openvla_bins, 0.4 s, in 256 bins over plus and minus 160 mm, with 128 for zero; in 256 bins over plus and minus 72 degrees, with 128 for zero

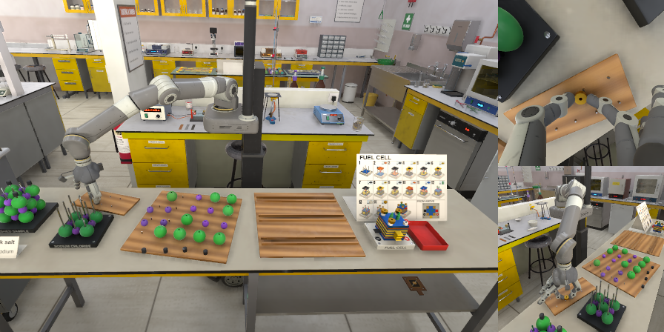R -686 140 1214, -3 87 49, -70 -37 60, 20, tips 0 -23 176, 30 122 159, 0 20 178, -30 121 160. Base. Camera 775, 3 -87 -49

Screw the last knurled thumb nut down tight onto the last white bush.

130 108 117 128 122 125 7 128 129 127 128 121 133 128 127 127 128 121 133 128 128 128
